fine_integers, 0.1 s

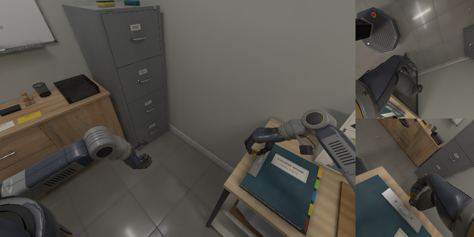R 531 -240 86, 0 0 -100, 25 97 0, 17, tips 14 31 124, 24 63 125, 6 63 126, -10 43 56, -22 42 51. L 445 216 102, 84 -34 -43, 43 -9 90, 47, tips 15 -16 124, 21 -78 125, 4 -78 125, -13 -78 122, -28 -80 109. Base. Camera 115 15 596, 73 14 -66, 19 -98 0
53122,-24001,8648,3985,31134,-21,1683,1392,3120,12445,2367,6278,12486,592,6327,12550,-1042,4281,5611,-2193,4171,5065,44522,21642,10208,16871,12300,6912,4693,1512,-1604,12440,2112,-7807,12537,414,-7789,12549,-1261,-7821,12177,-2774,-8023,10903,0,0,0

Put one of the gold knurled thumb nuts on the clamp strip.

53024,-24034,8559,3642,31184,-27,201,1483,4534,12043,2237,5525,12246,553,5655,12274,-1018,4265,5601,-2123,4089,5109,44586,21703,10159,16861,12308,6898,4681,1531,-1649,12441,2115,-7828,12542,422,-7739,12570,-1263,-7803,12175,-2775,-8068,10899,6,9,0
